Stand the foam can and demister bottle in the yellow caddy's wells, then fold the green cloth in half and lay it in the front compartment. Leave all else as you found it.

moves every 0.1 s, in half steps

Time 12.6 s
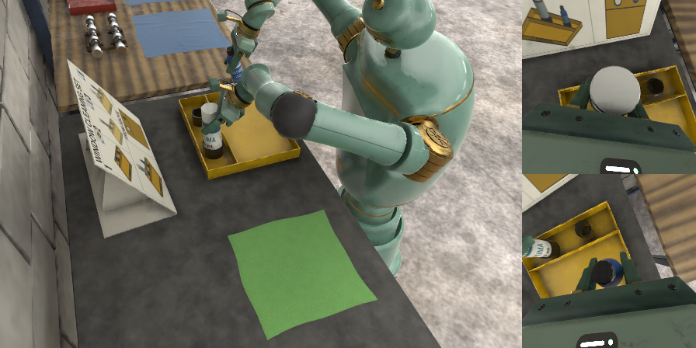C548 R487676517458590493484500599039e549625581 L473689461435576504506499600052e525619393

hold
hold
hold
L502502498500500498528
hold
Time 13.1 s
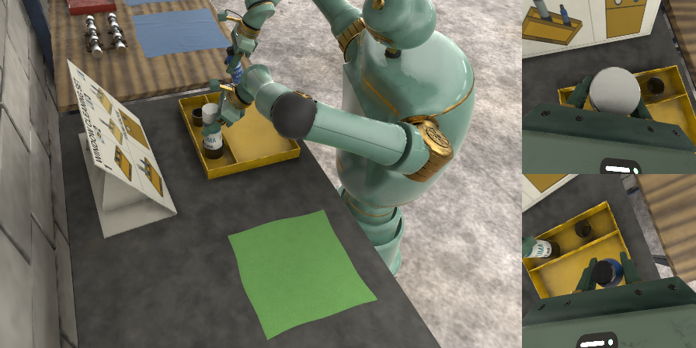C548 R487676517458590493484500599039e549625581 L474690461435576504506499600076e525620393

hold
L500498500
R506496502 L508492500
R510494506500500498500 L520480500
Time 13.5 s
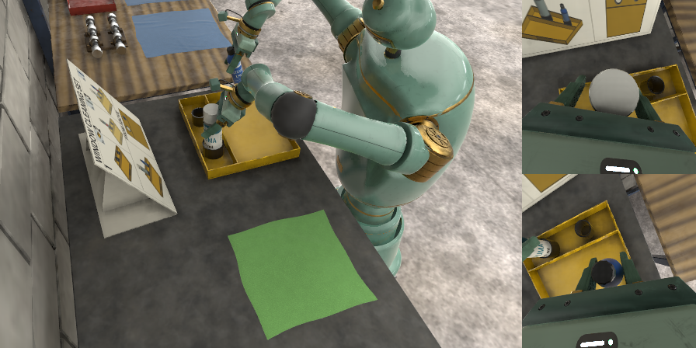C548 R487676517458590493484500599039e549625582 L474689461436577504506499600080e525619393

R510494508500502498500 L534466499
L546456497
L552450497
R502498500 L552452497
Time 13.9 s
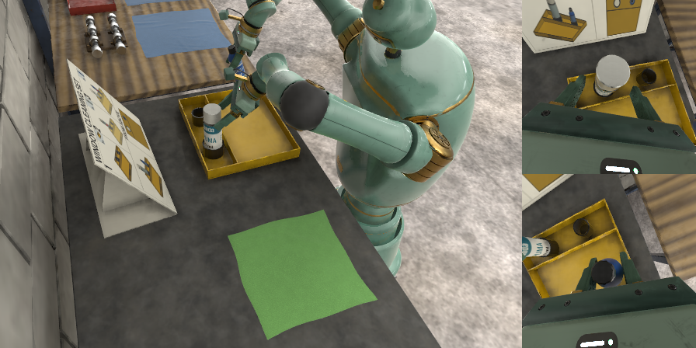C548 R488675518459591494485500599039e550625582 L485679460436576505506499600080e529612391

L544460497
L532470498
L518482498
hold
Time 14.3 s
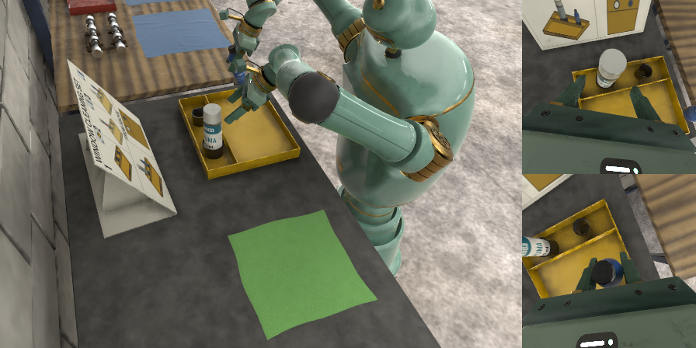C548 R488675519459591494485500599039e550625582 L490674460436576504506499600080e532606389

L502496500
hold
hold
R486502486
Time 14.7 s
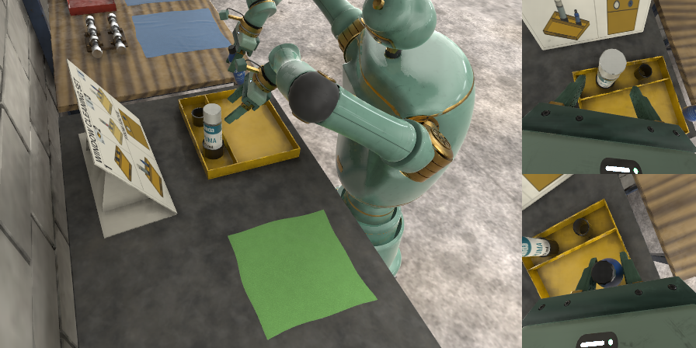C548 R488675519459591494485500599039e550625582 L490673460436577504506499600080e532606389

R466506471
R453512459498500500500
R445514451
R443514449
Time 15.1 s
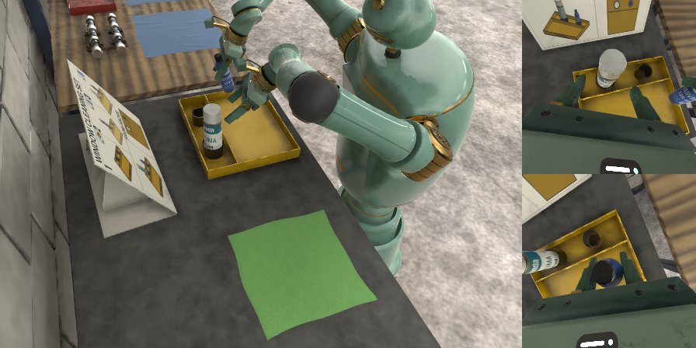C548 R476678509459591493485501599039e540622574 L490673460436577504506499600080e532606389

R443514447
R441514447498498502500e449494445
R441514449
R449512455
